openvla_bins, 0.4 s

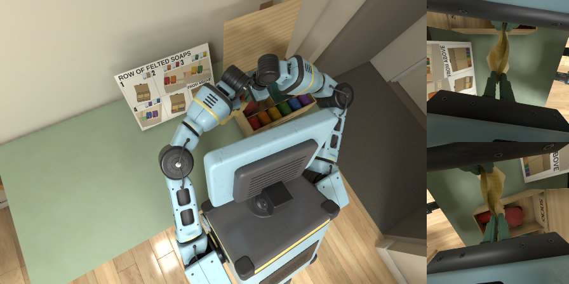R 142 -180 906, -18 28 94, -37 -91 20, 5. L 54 -147 883, -6 22 97, 26 94 -20, 9. Base. Camera 1868, 10 -30 -95

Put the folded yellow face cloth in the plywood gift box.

128 128 128 128 128 128 12 128 128 128 128 128 128 15 134 93 128
